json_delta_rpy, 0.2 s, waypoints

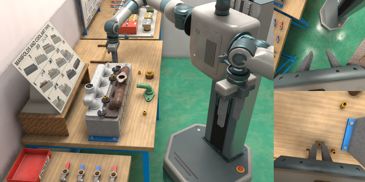R 361 -542 17, -1 0 -100, 61 79 -1, 16. L 354 402 289, 0 0 -100, -100 2 0, 58. Base. Camera 955 901 970, -36 -71 -60, -88 48 -4

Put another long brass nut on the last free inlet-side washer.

{"right": {"position": {"x": 9.6, "y": 17.5, "z": 80.0}, "rotation": {"roll": 0.1, "pitch": 0.0, "yaw": 13.9}, "grip": 0.00}, "left": {"position": {"x": -0.3, "y": -0.1, "z": 0.2}, "rotation": {"roll": -0.1, "pitch": 0.4, "yaw": 0.0}}}
